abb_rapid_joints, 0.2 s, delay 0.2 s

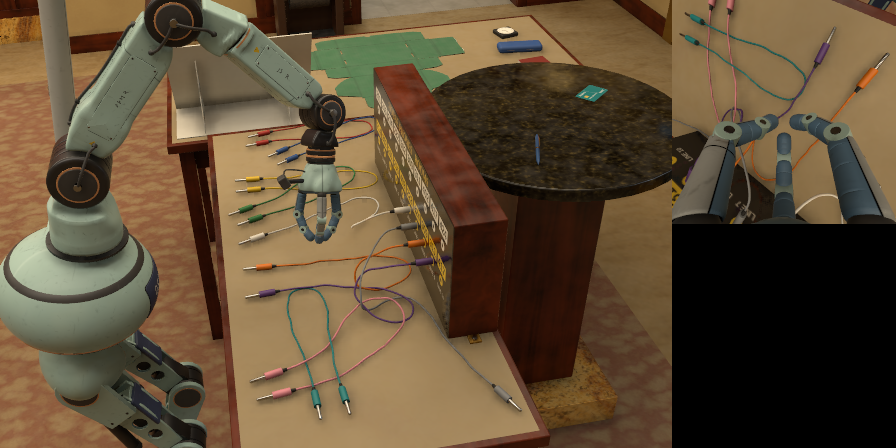R joints 0 24 107 -30 54 -67, 426 -101 120, -14 -41 -90, 1 91 -41, 16, tips 0 -16 147, 14 8 147, -14 8 146. Torso joints 278. Base. Camera 280 -1403 1085, 11 80 -58, 98 -17 -4
MoveAbsJ [-0.2,24.2,106.7,-30.0,54.4,-67.2], vmax, fine, tool0;
g_MoveTo 15.9;
Set_thumb [0.0,-16.2,146.6];
Set_index [13.6,8.3,146.9];
Set_middle [-13.5,7.9,146.3];
Set_torso [278.0];
Set_base [0.0,0.0,0.0];

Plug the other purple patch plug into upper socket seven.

MoveAbsJ [3.1,30.4,100.2,-24.1,64.7,-38.3], vmax, fine, tool0;
Set_thumb [0.0,-16.1,146.6];
Set_index [13.5,8.3,147.0];
Set_middle [-14.1,8.2,146.0];
Set_base [0.2,0.0,0.0];
